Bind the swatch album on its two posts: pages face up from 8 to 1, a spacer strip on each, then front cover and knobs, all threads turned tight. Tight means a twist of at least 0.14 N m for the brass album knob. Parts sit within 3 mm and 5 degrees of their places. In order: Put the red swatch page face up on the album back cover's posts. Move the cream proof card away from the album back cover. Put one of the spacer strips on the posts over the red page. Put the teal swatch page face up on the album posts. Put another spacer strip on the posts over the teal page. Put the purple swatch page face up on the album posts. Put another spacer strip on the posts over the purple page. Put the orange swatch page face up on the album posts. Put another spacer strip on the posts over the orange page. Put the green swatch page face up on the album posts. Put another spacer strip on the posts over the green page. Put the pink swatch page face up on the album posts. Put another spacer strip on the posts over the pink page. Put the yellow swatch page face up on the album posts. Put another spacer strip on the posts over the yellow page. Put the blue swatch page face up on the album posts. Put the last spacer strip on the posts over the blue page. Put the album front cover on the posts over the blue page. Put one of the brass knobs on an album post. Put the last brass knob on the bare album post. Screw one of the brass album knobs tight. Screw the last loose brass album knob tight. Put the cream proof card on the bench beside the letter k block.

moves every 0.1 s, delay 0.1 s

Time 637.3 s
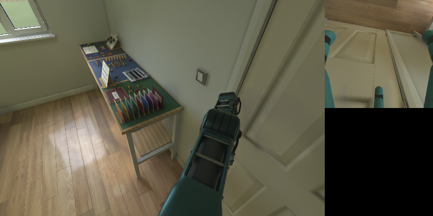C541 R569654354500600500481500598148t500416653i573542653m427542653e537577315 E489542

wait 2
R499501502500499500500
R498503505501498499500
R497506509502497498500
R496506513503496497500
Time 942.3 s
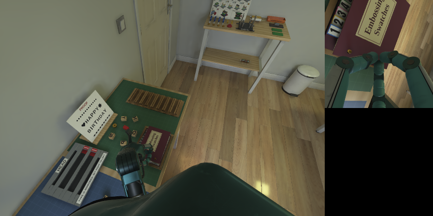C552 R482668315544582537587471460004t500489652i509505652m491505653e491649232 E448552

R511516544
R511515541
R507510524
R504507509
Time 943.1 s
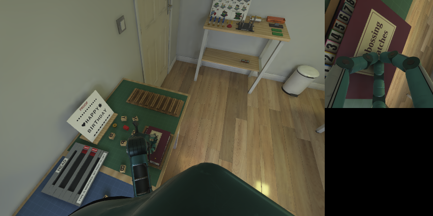C551 R487675331544582537587471460004t500490652i509505652m491505653e489649243 E448552

R502501499
R502498498t500499501
R500493495
R493486481
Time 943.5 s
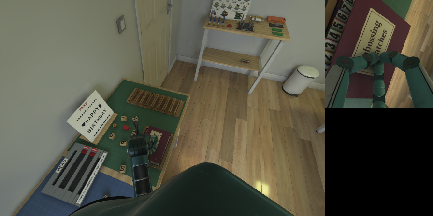C552 R487674330544582537587471460004t500490652i509505652m491505653e489649242 E448552

R487481466
R488486464
R492493473
R496498486
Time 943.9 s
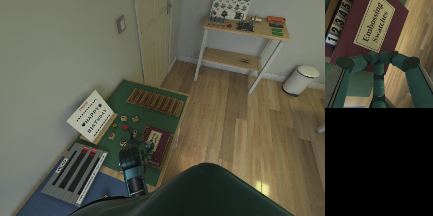C551 R483668318544582537587471461004t500489653i509505652m491505653e490649236 E448552

R499500496
hold
hold
R486493501503484492500t500498500i502501500m498501500
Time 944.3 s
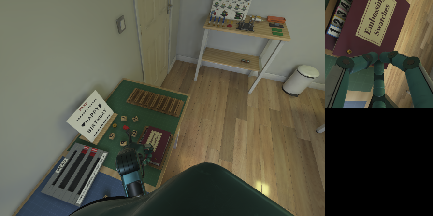C552 R483668315544582537587471460004t500489653i509505652m491505653e491649232 E448552

R472487502506467483500t500492500i507504500m493504500
R465487502507459479500t500487500i512507500m488507500
R465490501506459479500t500487500i512507500m488507500
R465493499506459478500m491505500
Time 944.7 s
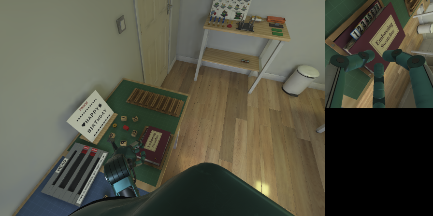C551 R471663317539568562588452498021t500480653i516509652m484509652e493648231 E448552

R465495496506460478500
R464497493506460478500
R464497489507460478500
R464499486507460478500
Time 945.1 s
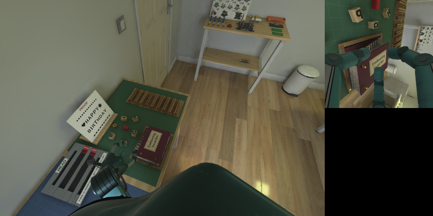C552 R456661315515552584557426536035t500474653i522513652m478513652e496648230 E448552

R464500483507459478500
R465501479508459478500
R466501476508460479500
R467502472508460479500
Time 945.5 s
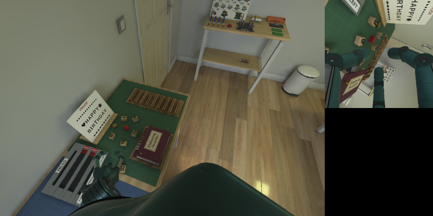C552 R440660307478543588506411545035t500474653i523513652m477513653e501647229 E448552

R469504470509460479500
R471505467509460479500
R473505464509460479500
R476506462509460479500
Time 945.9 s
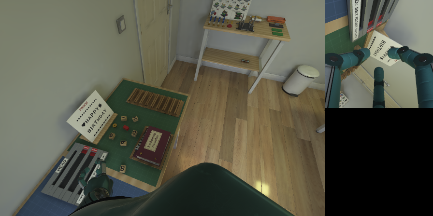C551 R426662293445544571458412522035t500474653i523513652m477513653e505647230 E448552

R480507460510460479500
R485508458510459479500
R490508460509462481500
R495505475506476488500
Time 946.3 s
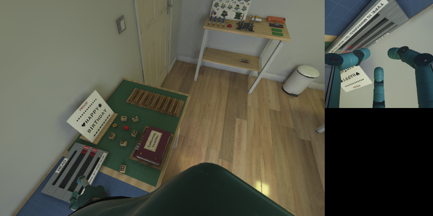C552 R419665276427556540433429477035t500474653i523513652m477513653e507647233 E448552

R498502490
hold
R500500501500500500500
hold
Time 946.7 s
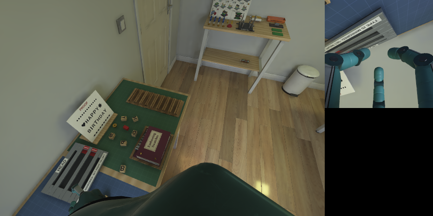C552 R418666271426560532432435465035t500474653i523513652m477513653e507647234 E448552

R500500500
R500501497500497499500
R502504483504483492500
R504507467509469485500
